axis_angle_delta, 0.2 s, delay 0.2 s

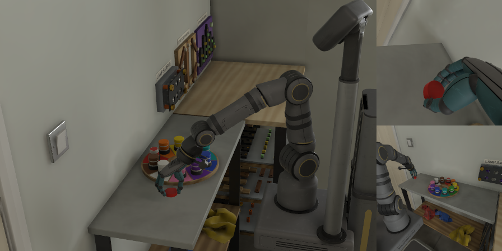R 436 206 77, 0 0 -100, 92 39 0, 32, tips 13 17 104, 18 61 105, 3 62 105. Base. Camera -4 1459 952, 26 -86 -44, -96 -27 -4

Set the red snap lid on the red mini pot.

position: 5.6 -10.1 0.7; rotation: 0.00 0.01 -1.00 7.4; gripper: 1.7; thumb: 0.1 2.3 -0.7; index: -0.1 -1.6 -0.5; middle: 0.1 -1.0 -0.3
base: 0.0 0.0 0.0
